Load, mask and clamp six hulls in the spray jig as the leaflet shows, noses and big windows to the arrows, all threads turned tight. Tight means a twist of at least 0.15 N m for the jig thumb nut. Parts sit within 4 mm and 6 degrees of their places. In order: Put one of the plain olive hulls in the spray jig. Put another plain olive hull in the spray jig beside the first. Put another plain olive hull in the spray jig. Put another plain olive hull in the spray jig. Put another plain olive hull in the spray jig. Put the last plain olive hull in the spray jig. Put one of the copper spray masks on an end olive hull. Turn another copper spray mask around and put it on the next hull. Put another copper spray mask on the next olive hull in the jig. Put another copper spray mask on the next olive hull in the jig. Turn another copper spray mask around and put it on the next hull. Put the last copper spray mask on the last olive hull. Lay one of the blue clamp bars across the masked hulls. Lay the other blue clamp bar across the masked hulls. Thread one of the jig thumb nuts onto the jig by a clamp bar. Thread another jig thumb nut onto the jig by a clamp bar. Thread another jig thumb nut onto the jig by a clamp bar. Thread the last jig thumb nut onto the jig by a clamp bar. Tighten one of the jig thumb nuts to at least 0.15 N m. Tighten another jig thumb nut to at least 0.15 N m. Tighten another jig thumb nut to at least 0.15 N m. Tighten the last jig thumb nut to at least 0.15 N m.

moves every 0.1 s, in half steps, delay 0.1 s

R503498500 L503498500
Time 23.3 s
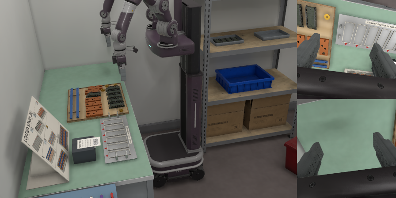C528 R420695833499600500519500402094e459580826 L458686663500600500518500402094e492576693

B501502504
B502508513
B503515525
B505523537
B507530548
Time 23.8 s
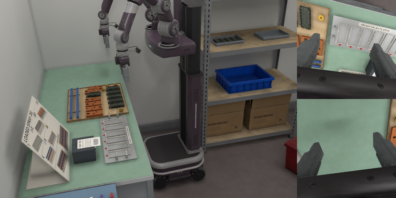C528 R417695823500600500524500403094e457580820 L464686655500600499523499403094e495576688

L503502493 B507535557
B508540565
R504498502 B508543570
B508545573
B508545575
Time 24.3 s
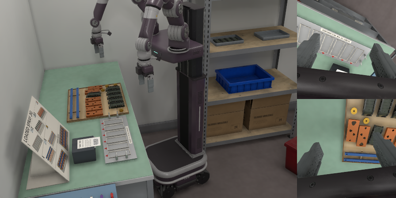C528 R410695771500600500547500412094e449580781 L496686620500600500546500411094e516576662

B509545574
B508543570
B507539564
B507534556
B506528546
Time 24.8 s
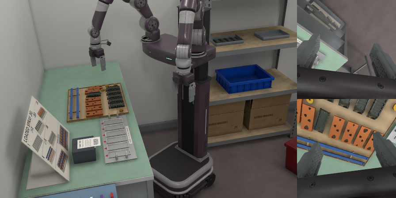C528 R417695714500600500568501427094e453580734 L540686591500600500568500426094e549576637

B505522536
B503515524
B502507512
B504503509
B511506521
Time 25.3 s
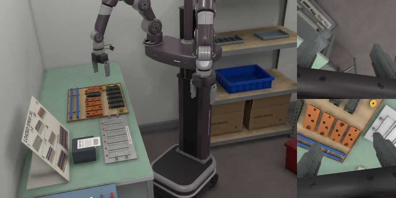C528 R424695694499600500576501434094e458580714 L559686584500600500575500434094e566576629

B520513538
B527519552
B531522560
B531522560
B527520553
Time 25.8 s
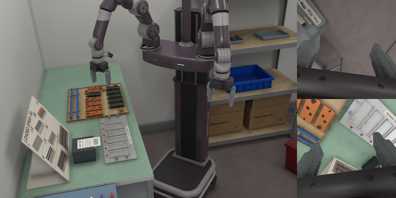C528 R428695657500600500586500449094e459580687 L580686572500600500585500448094e578576619

B521515541
B512508524
hold
hold
hold
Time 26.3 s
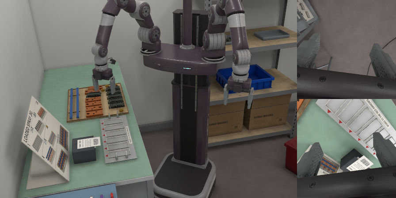C528 R435695636499600500591500458094e462580664 L595686568500600500590500457094e590576613

hold
hold
hold
hold
hold
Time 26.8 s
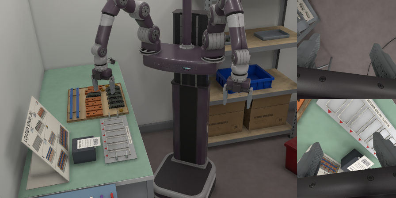C528 R434695636500600500591500458094e462580664 L594686567500600500590500457094e589576613

hold
hold
R497502512500504500460
R493508527500508500460
R484516553500514500460
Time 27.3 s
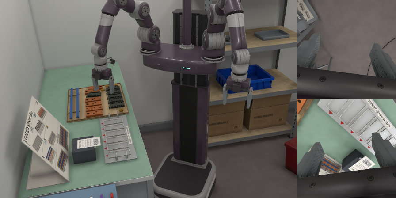C528 R434695638500600500590500456074e462580665 L594686568500600500590500457094e589576613

R474524576500522500500
R469530597500528500500
R464534610500532500500
R463536616500534500500
R463538616501534502500
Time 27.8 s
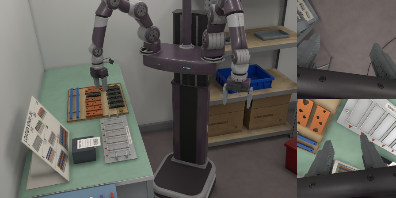C528 R424705665500600499574499433050e450584678 L594686568500600500590500457094e589576613

R464538615503534500500
R464536615503534500500
R463538616501534502500
R463538616501534502500
R462538614503534500500
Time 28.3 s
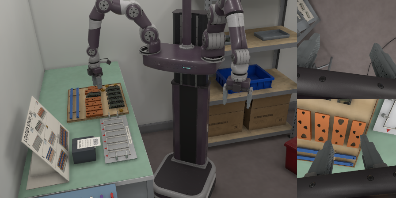C528 R415714693500600499552499414050e440591694 L594686568500600500590500457094e589576613

R462538614503534500500
R463536616503534500500
R463536616503534500500
R462538611504532502500
R467540601501530502500
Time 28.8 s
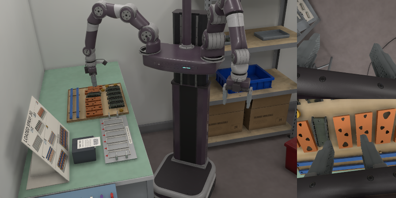C528 R403726727501600499519499402050e432607719 L594686568500600500590500457094e589576612

R476548576501522502500
R487558547503514500500
R492550520
R497534507
R501516502
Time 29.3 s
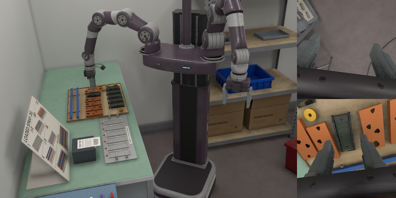C528 R398739739501600499507499400050e429621727 L594686568500600500590500457094e589576613

hold
hold
R502498499
hold
R502498499
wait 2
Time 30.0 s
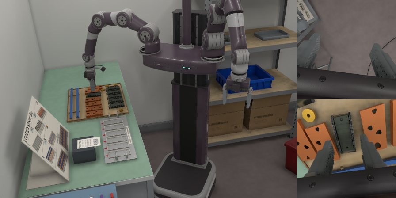C528 R399740738500600500507500400050e429621727 L594686568500600500590500457094e589576613

R500508503
R499522506500502500500
R499536506
R498540504
R500534503
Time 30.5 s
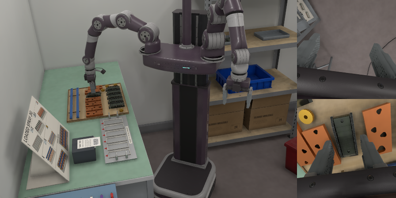C528 R398746739501600500507500400050e428626728 L594686568500600500590500457094e589576612

R501522502
R503510500
hold
hold
R502498499
R502498499501500502485
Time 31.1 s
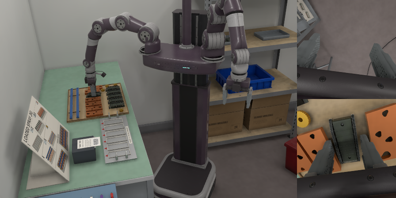C528 R398750740501600500507500400050e427631728 L594686568500600500590500457094e589576612

hold
hold
hold
R503496500500500500491
R501484502
R501472502
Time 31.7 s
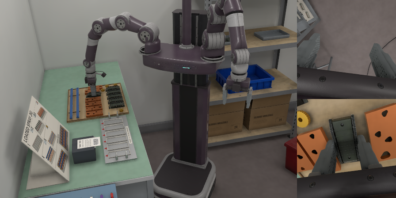C528 R398750739500600500507500400041e427631728 L594686568500600500590500457094e589576613

R502466499
R503462498
R504452495
R508440487
R519436464499498498500
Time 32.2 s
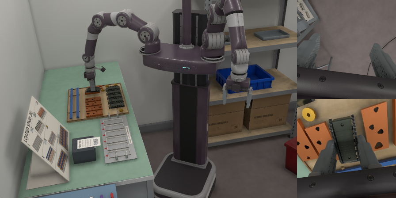C528 R398739739500600501507501400041e429622727 L594686568500600500590500457094e589576613

R531438441
R544458414500496500500
R551482394500494500500
R556494386497494500500
R557498385497496500500
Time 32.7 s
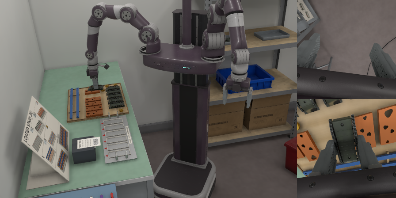C528 R408728717499600501510501401041e432606714 L594686568500600500590500457094e589576613

R557498387499496498500
R557498387499494498500
R558500386
R558500386497496500500e512494400 Le500502500
R557500387499494498500e521494396
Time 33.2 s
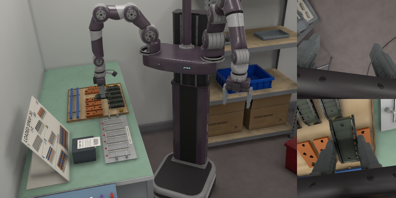C528 R424728685500600500514500401041e435602690 L594686568500600500590500457094e589576613

R553500390
R547498394500496500500
R540502405
R528524430499496498500
R516544457
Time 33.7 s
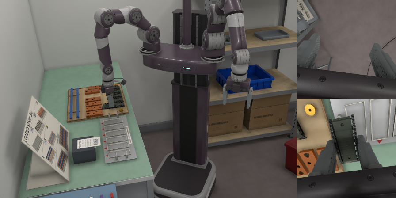C528 R438730658500600501518501402041e443603663 L594686568500600500590500457094e589576613

R504544478
R500532493498500501500
R498516501
hold
hold
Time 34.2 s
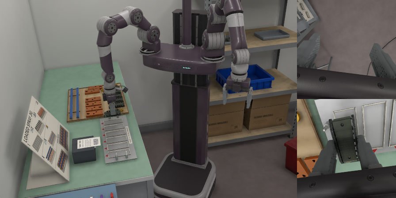C528 R439739653500600500519500402041e446612659 L594686568500600500590500457094e589576613

hold
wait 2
R501500504
hold
hold
R501498502
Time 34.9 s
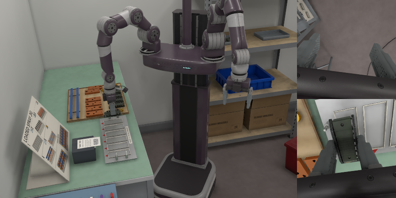C528 R439739654500600500519500402041e446613659 L594686568500600500590500457094e589576613

hold
R501500502
R502508499
R500518497
R499528496
R500534497
R502534499
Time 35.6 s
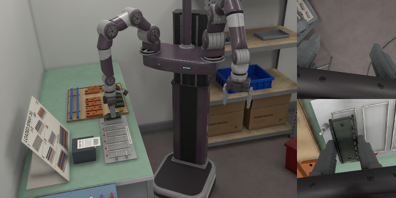C528 R439745653500600500519500402041e446619658 L594686568500600500590500457094e589576613

R500528500
R500520500
R501512502
R501506502
hold
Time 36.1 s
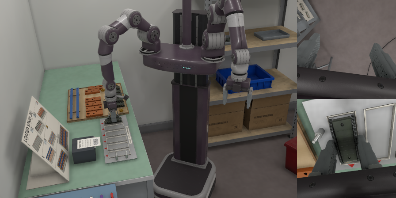C528 R439751652500600500519500402041e446624658 L594686568500600500590500457094e589576613

hold
R501500502500500500510
R501500502500500500509
hold
R498498501
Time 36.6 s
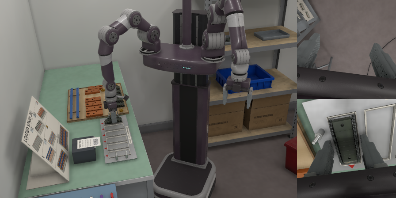C528 R439751652500600500519500402050e446625658 L594686568500600500590500457094e589576613

R498492501
R501482502
R502474503
R502468503
R500456510
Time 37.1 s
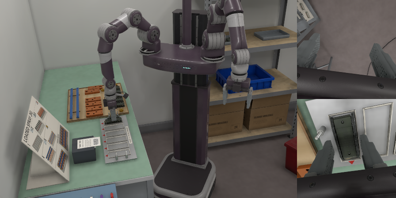C528 R439746653500600500519500402050e446619658 L594686568500600500590500457094e589576613

R499442523
R497440547
R496452577
R496472600e497474588 Le500498500
R494490615e498492600 Le499498498
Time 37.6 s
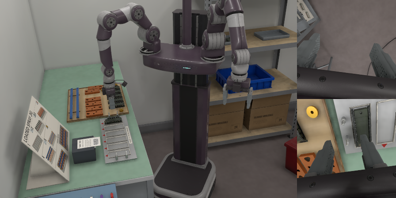C528 R438733665500600500519500402050e446607668 L594686568500600500590500457094e589576613

R494498621500500500500e491498600 Le499498498
R495500622e480500598
R495502620e477502598
R492502619e489502601
R488500620e526506600 Le500498503
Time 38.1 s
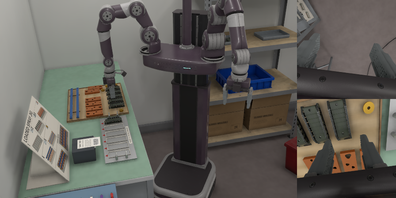C528 R435733698500600500519500402050e443606696 L594686568500600500590500457094e589576612

R488498623500500500500e551510591 Le500496500
R488496623e544510584 Le499496498
R490498623
R490500623
R489500624
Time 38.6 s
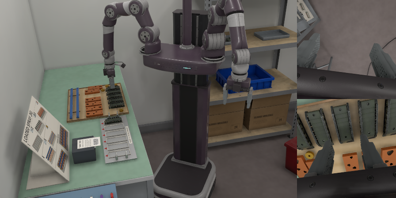C528 R432732735500600499519499402050e450609726 L594686568500600500590500457094e589576612

R490506616
R493516604
R496532580
R498552551
R499556526
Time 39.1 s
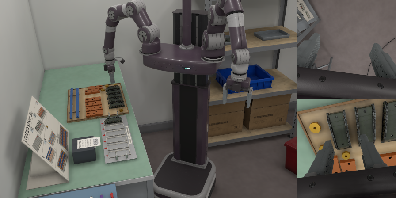C528 R429740759500600499519499402050e451619741 L594686568500600500590500457094e589576612

R500544510
R501526502
hold
hold
hold
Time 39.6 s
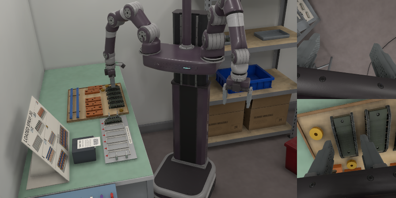C528 R429746760500600500519500402050e450625742 L594686568500600500590500457094e589576612

hold
hold
R500500497
hold
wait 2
R501508502
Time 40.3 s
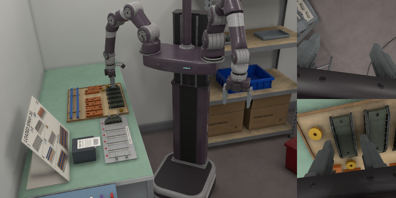C528 R429746760500600500519500402050e450625742 L594686568500600500590500457094e589576612

R501520504
R500524503
R500522500
R500512500
hold
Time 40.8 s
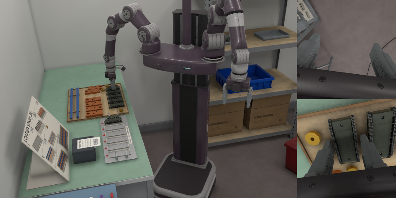C528 R429752760500600500519500402050e449630743 L594686568500600500590500457094e589576612

hold
R502498499500500500485
hold
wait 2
R503498500500500500491
R501488502
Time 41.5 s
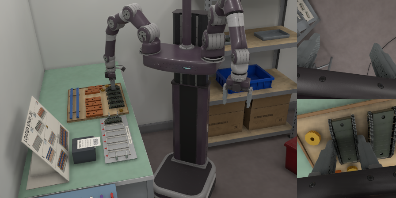C528 R429752760500600500519500402041e449630743 L594686568500600500590500457094e589576612

R500474500
R502466499
R503464498
R502458496
R500450490
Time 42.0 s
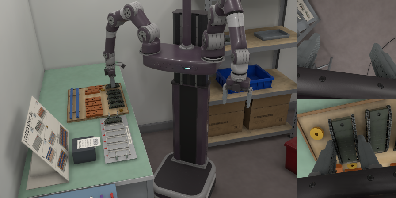C528 R429745760500600500519500402041e450624742 L594686568500600500590500457094e589576612

R503440470
R506436446
R507454418
R511476396
R513490385
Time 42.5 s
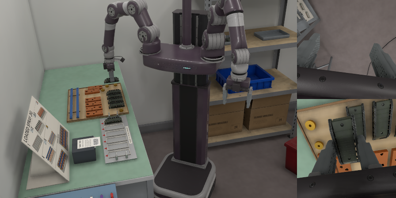C528 R430730746500600501519501402041e451607729 L594686568500600500590500457094e589576612

R513498382
R512500380
R512500380
R515500381
R513500382e496498409
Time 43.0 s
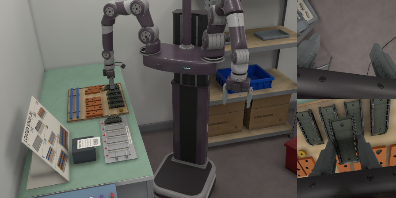C528 R433730716500600501519501402041e448605712 L594686568500600500590500457094e589576612

R510500381500500500500e505500405
R510498381e520502404 Le500498500
R510498381
R513500382
R513500382
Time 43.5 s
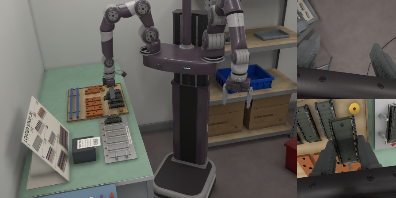C528 R437730683500600501519501402041e451604687 L594686568500600500590500457094e589576612

R512502380
R512502380
R513506382
R511524396
R509546417
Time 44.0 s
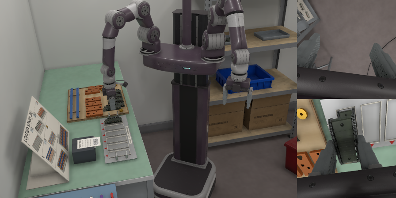C528 R440731648500600501519501402041e457609661 L594686568500600500590500457094e589576612

R506564446
R503570473
R500556490
R500536497
R501518502
